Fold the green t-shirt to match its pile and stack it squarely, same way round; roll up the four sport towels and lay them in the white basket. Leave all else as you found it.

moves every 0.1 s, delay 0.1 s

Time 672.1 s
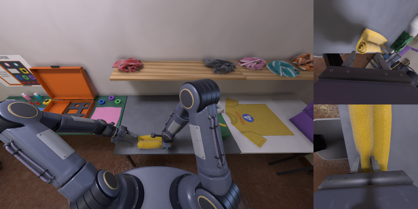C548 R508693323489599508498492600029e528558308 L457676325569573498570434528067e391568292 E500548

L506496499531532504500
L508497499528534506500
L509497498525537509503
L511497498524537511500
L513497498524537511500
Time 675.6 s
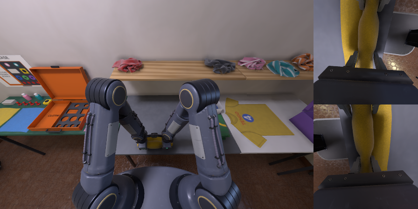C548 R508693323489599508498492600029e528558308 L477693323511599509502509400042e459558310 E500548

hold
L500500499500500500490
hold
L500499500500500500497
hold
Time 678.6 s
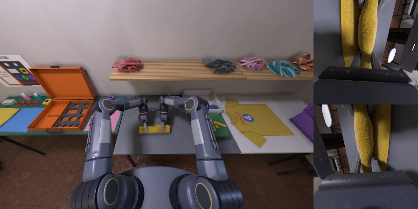C548 R507691350491574433499567574029e546602334 L476691350511574434502433425029e430605334 E500548

hold
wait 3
R500499498
hold
hold
hold
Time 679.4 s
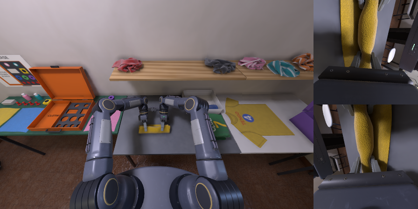C548 R507690350491574433499567574029e546602334 L476691350511574434502433426029e430606334 E500548

R500497497500500500517 L501497496500500499517
R501495494500500500526 L501494494500500499526
R501494495 L500493495
R500493498501499501534 L500493498501500500531
R500491502504499501500 L500492502504500500500
R500490505508500500520 L500490505508500500514
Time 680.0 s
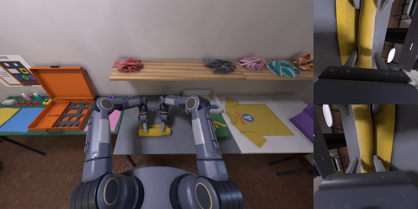C548 R507688349491575434498566575061e547597333 L476688348512575435501434425064e428602333 E500548

R500490506512500500500 L500490506512500500500
R500492505515500500500 L500491506515500501500
R500494504517500501503 L500494504517500501500
R501497502518500501500 L500497502518500500500
R500498501519500501500 L500499501519500500500
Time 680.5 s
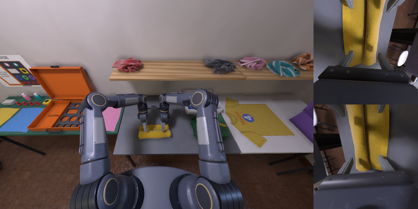C548 R507684352490589455498545589077e550582328 L476684352511589456501455410075e424588328 E500548

R500499500519500500500 L500499500518500501500
R500499499519500500500 L500499499518500501500
R500499498518500501500 L500499497519500500500e497477486
R501499497517500501500 L500499496518500500500
R500499496516500501500 L500499496515500500500
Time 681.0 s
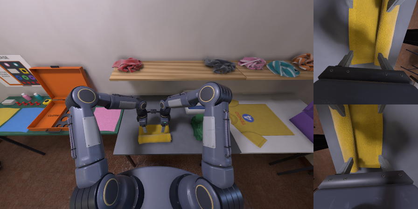C548 R507684352490598485498515599077e551570321 L476684352511598486502485401075e422576322 E500548

R500499497510500500500 L501499498509500500500
hold
hold
L500500499
hold
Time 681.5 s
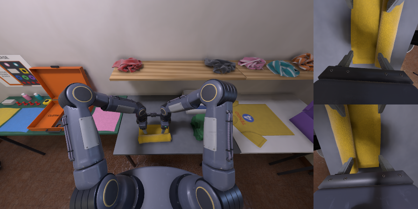C548 R507684352490599500498500600077e549565317 L476684351511599500502500400075e423571319 E500548

hold
L500499499
R500498497501500501500 L500498497501500500503
R500496493502500501500 L500496492503500500500
R501494488504500500500 L501494487505499500500
R501494482506500500500 L501493482506499501500
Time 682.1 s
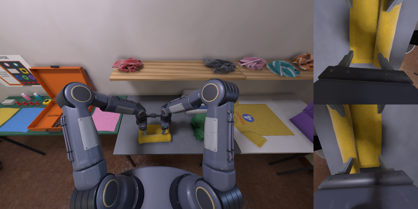C548 R507683350489599502497498600077e549563316 L476683349511599503502503400076e424569317 E500548

R501495479507499500503 L500495479507499501500
R501497478508499500500 L501497477508499501500
R501499477508500501500 L501499476509500501500
R501501474509500501500 L501500475509500501500e534479486
R501503476509500500500 L500502478509499501500e535484488
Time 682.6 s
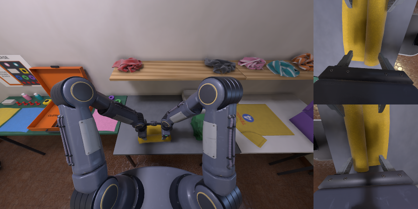C548 R507682337488598518497482598080e536553304 L476682336509598519503519402078e437555308 E500548

R500504485508500500500 L499504486509499500500e528493495
R500509494508500500500 L500510493507500500500e512506508
R500516501507500500500 L501517500506500500500e494521522
R500519505506500500500 L501519505506500500500e487527527
R500517507505500500500 L501517507505500499500e490525523
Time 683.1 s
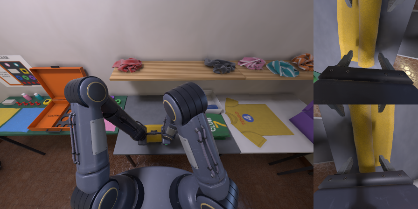C548 R507687334488595530497469595080e514554297 L476687333509595531503531405078e443557312 E500548

R500511504503500500500 L501511505504500499500e494517515
R500505501 L501505502502500500500e497509506
hold
hold
hold
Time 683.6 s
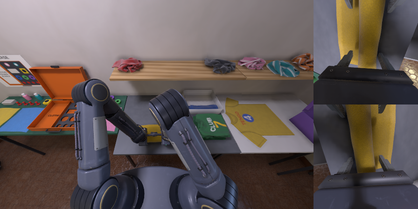C548 R507691336488593534497466594080e505561298 L476691335509593535503535406078e440565318 E500548

hold
hold
L499499499
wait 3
R501500499500500500483 L501501499500500500486
R501501499500500500468 L502502499499500500470
hold
